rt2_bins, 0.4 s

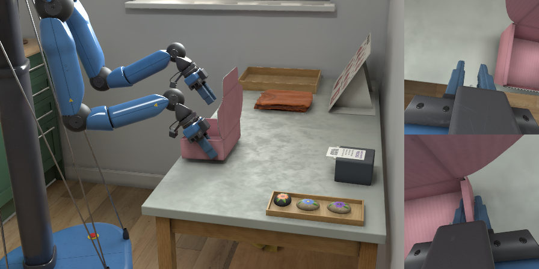R 546 -277 800, 54 -29 -79, -44 -90 2, 13. L 594 47 884, 54 -26 -80, -44 -90 0, 26. Base. Camera 269 -1942 1530, 13 92 -37, 99 -15 -3

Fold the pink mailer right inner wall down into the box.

0 130 117 120 128 128 129 178 128 128 128 128 128 128 185 128 128 128
